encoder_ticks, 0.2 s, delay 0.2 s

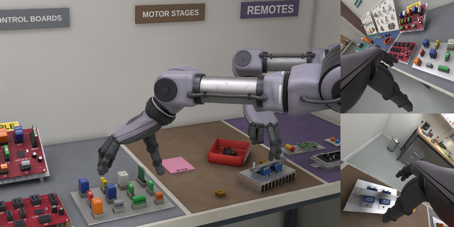R joints 6 22 79 53 -106 -120, 339 -355 970, 0 0 -100, -48 88 0, 96, tips 15 -9 124, 26 102 125, 5 102 125, -11 40 66, -27 38 59. L joints 30 -17 54 157 49 -167, 622 -18 1035, 0 0 -100, -100 0 0, 96, tips 15 12 123, 26 -105 124, 5 -106 125, -16 -106 122, -40 -102 103. Torso joints 739. Base. Camera 385 926 1483, 16 -94 -32, -99 -17 2
2118,2298,2948,2656,845,688,96,15,-9,124,26,102,125,5,102,125,-11,40,66,-27,38,59,2388,1850,2667,3834,2610,151,96,15,12,123,26,-105,124,5,-106,125,-16,-106,122,-40,-102,103,739,0,0,2048

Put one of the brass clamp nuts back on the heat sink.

2188,2209,2909,2622,973,926,64,15,8,124,24,85,126,5,84,125,-11,40,66,-27,37,59,2388,1850,2668,3834,2610,151,96,15,12,123,26,-105,124,5,-106,125,-16,-106,122,-40,-102,103,739,0,0,2048
